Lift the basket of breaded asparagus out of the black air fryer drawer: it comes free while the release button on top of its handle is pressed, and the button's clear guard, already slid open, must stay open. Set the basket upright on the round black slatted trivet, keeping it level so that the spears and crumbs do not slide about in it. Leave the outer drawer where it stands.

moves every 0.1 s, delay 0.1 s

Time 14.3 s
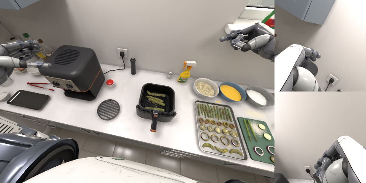C557 R574550333411535530523477595000t521544580i517547624m506543574r490540566l478538560e603580242 L418556322568535564562519424094t515508624i521399625m504398625r488398622l472398604e426605255

R490493497493495515500 L528499522501509496500t500498500i500502500l500502501
R489494497492495516500 L531499523502509496500t500491501i500505501m500503500
R488494497492495516500 L532501522501509495500t500505499i500498500m500501500
R488494497492495516500 L533503520500509495500t500504499
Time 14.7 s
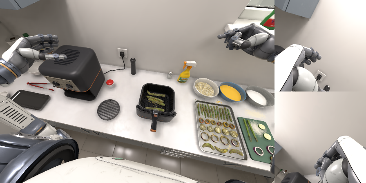C557 R569546331404518521520493598000t521544580i517547624m506543574r490540566l478538560e602581244 L431555331578530555552518417083t515501625i521404626m504401625r488401622l472401605e429605260

R488494497492495516500 L533505518500509495500i500497499
R489494497492495516500 L534507516500509495500
R490495498491495516500 L534509514499508495500
R491496498491495515500 L534512511498508494500e521505504
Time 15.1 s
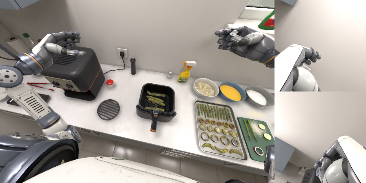C557 R564543330401495513512509599000t521544580i517547624m506543574r490540566l478538560e600584245 L446557339587523543541514410088t515504624i521402625m504401625r488401622l472401605e434606264

R492497498491495515500 L534513509497508494500e521505501
R493497499491496515500 L534515507496507494500e510504494
R493497500490496515500 L534517506496507494500e505505489
R493498500489496515500 L534520503496507494500e502505486
